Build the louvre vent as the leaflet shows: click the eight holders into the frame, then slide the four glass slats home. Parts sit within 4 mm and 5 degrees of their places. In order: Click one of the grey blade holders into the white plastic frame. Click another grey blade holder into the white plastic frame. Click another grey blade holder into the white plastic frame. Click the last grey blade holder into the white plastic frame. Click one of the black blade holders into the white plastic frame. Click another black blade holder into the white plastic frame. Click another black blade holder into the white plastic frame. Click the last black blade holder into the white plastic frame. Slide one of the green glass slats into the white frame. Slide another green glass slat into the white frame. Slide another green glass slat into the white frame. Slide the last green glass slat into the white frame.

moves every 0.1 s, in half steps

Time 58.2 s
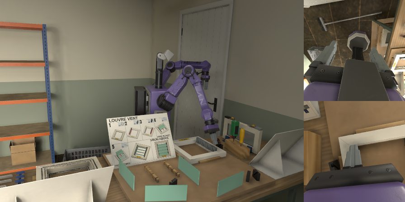C512 R615652614523586454410500456000e572537680 L629587796500600500515500401094e549539822

R556454388493520495500e536522468
R565474371491522492500e558540457
R570490366489524492500e568552449
R569498364490524490500e569562443
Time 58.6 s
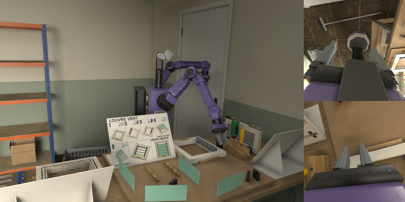C512 R624645595520583448406502467029e579542674 L629586797500600500515500401094e549539822

R566500365488524490500
R566500365488524490500
R569502364488522490500
R571502364488522490500
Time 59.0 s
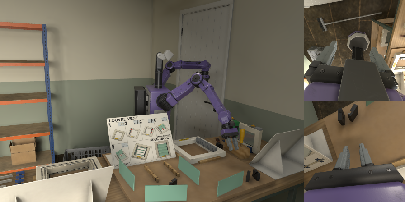C512 R634645574516579441402505479029e589553665 L629586797500600500515500401094e549539822

R571506364488522488500
R568508366488522488500
R566518367488522486500
R562530377488520488500
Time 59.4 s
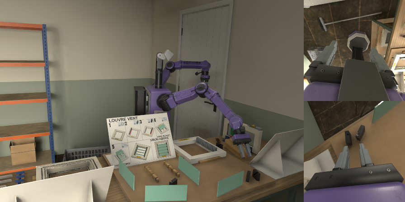C512 R644646553513575435401509490029e595569652 L629586797500600500515500401094e549539822

R550542401490514490500
R534548433491510492500
R518536465
R509520485
